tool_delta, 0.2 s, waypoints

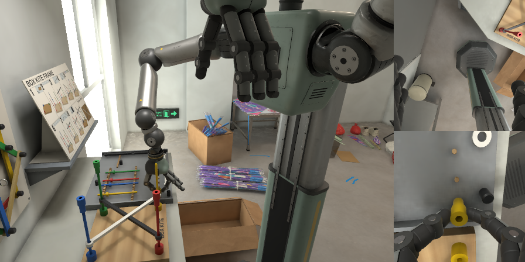R -144 618 870, 4 100 1, 99 -4 16, 15, tips 0 -18 144, 23 93 137, 0 15 146, -23 96 135. L 44 67 377, 0 100 0, -47 0 88, 126, tips 0 76 145, 23 -74 147, 0 -74 147, -23 -74 147. Base. Camera 670, 1 38 93, 100 -2 0

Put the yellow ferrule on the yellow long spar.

R500500497500500500485t500506499i500497502m500492497r500494504 L500500500 B500500500
